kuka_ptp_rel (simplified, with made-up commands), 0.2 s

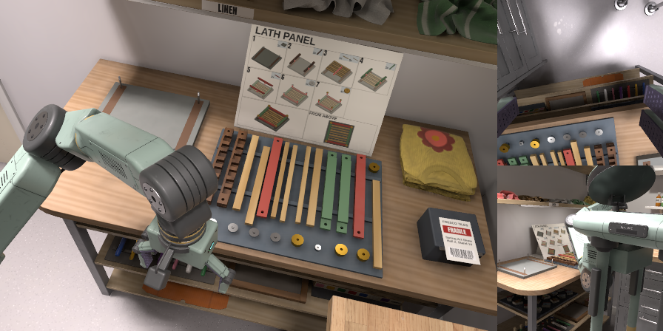R joints 17 123 65 82 57 115 66, 395 -416 1055, 0 0 -100, 0 100 0, 120. Torso joints 501. Base. Camera 156 -569 1682, 61 18 -77, 38 -92 8

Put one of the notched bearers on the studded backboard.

PTP_REL {A1 -0.09, A2 0.06, A3 -0.12, A4 0.11, A5 -0.07, A6 0.00, A7 -0.09}
GRIP(120.0)
SET_base({forward 23.2, left -39.3, turn_left 0.85})
